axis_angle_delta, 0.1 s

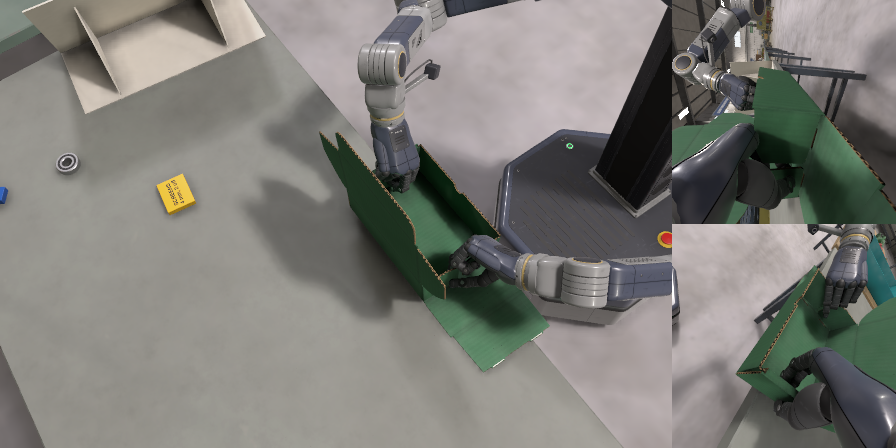R 581 -118 839, 19 -24 -95, 8 97 -23, 8, tips 13 39 124, 22 62 122, 6 63 122, -10 43 54, -22 42 51. L 616 117 832, 69 -25 -68, 17 97 -18, 0, tips 15 -38 123, 16 -55 125, 7 -44 64, -9 -41 57, -22 -41 52. Base. Camera 978 465 1989, -20 -42 -88, -83 56 -8

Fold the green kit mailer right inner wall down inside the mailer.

right position: 0.1 -0.4 0.1; rotation: -0.47 0.82 -0.32 0.8; gripper: 1.5; thumb: 0.1 -0.3 -0.1; index: 0.0 0.4 0.0; middle: 0.0 0.4 0.0; ring: 0.0 -0.1 0.2; little: 0.0 0.0 0.0
left position: 0.1 0.3 0.6; rotation: 0.15 -0.99 0.05 1.8; gripper: 0.4; thumb: 0.0 0.9 0.0; index: 0.0 -0.8 0.0; middle: 0.0 0.0 0.1; ring: 0.0 0.1 0.1; little: 0.0 0.0 0.0
base: 0.0 0.0 0.0
